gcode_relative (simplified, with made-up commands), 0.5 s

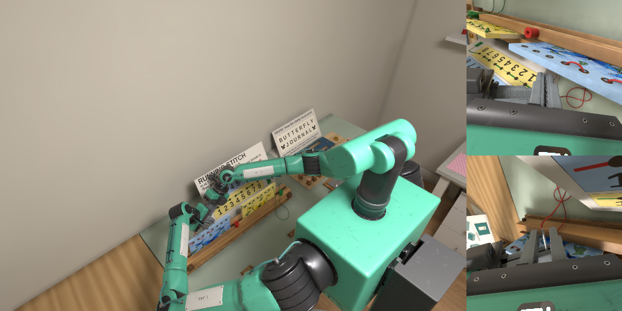R 657 123 142, -1 62 -78, -1 -78 -62, 18. L 619 131 141, 0 -62 -78, -1 78 -62, 3. Base. Camera -138 554 1279, 60 -45 -66, -63 -77 -5

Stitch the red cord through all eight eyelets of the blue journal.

T1 G91 G1 X0.2 Y1.1 Z0.0 A0.0 B0.0 C0.0 S2.8
T2 G91 G1 X0.0 Y0.0 Z0.0 A0.0 B0.0 C0.0 S0.0
